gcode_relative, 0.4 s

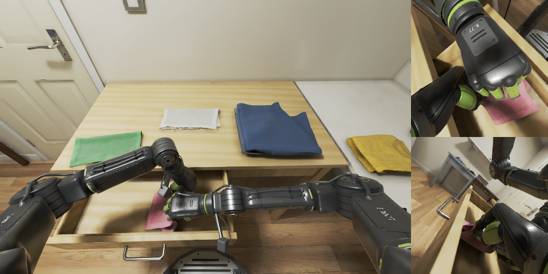R 270 111 754, 6 48 -87, -1 88 48, 3, tips 14 34 125, 22 52 126, 4 53 128, -13 48 122, -27 49 109. L 348 97 746, -8 41 -91, 0 91 41, 2, tips 15 -30 124, 22 -47 125, 2 -46 125, -13 -47 122, -28 -49 110. Base. Head 0 49. Camera 100 1 1346, 66 0 -75, 0 -100 0

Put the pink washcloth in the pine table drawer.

T1 G91 G1 X1.0 Y-33.8 Z-14.9 A-4.5 B-0.1 C-0.1 S0.0
T2 G91 G1 X-0.1 Y-33.4 Z-14.2 A-4.5 B-0.2 C0.1 S0.0
